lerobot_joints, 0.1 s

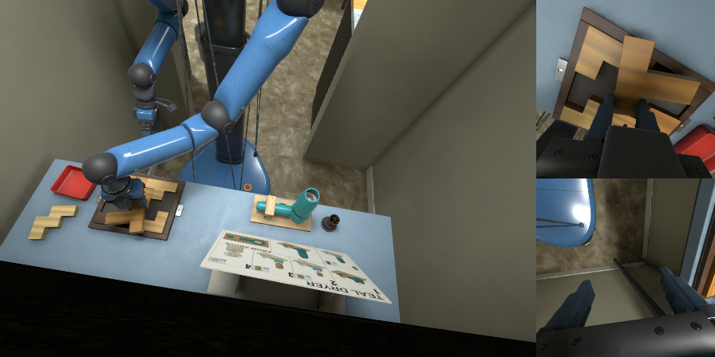R joints 4 -54 142 0 -68 77, 201 -222 25, 34 -2 -94, 93 16 33, 94. L joints -44 36 68 0 -103 59, 482 -172 67, 0 0 -100, 26 -97 0, 33. Torso joints 702. Base. Camera 723 173 834, -46 6 -89, -11 99 12
{"right_j1.pos": 3.7, "right_j2.pos": -53.8, "right_j3.pos": 142.0, "right_j4.pos": 0.3, "right_j5.pos": -68.4, "right_j6.pos": 77.2, "right_grip.pos": 100, "left_j1.pos": -44.1, "left_j2.pos": 35.6, "left_j3.pos": 67.7, "left_j4.pos": -0.2, "left_j5.pos": -103.4, "left_j6.pos": 59.2, "left_grip.pos": 35, "t1.pos": 702.2, "forward.pos": 0.0, "left.pos": 0.0, "turn_left.pos": 0.0}

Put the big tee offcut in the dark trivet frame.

{"right_j1.pos": 3.3, "right_j2.pos": -53.8, "right_j3.pos": 142.0, "right_j4.pos": 0.2, "right_j5.pos": -68.4, "right_j6.pos": 77.6, "right_grip.pos": 100, "left_j1.pos": -46.9, "left_j2.pos": 36.7, "left_j3.pos": 64.9, "left_j4.pos": 0.0, "left_j5.pos": -101.6, "left_j6.pos": 49.0, "left_grip.pos": 0, "t1.pos": 702.2, "forward.pos": 0.0, "left.pos": 0.0, "turn_left.pos": 0.0}
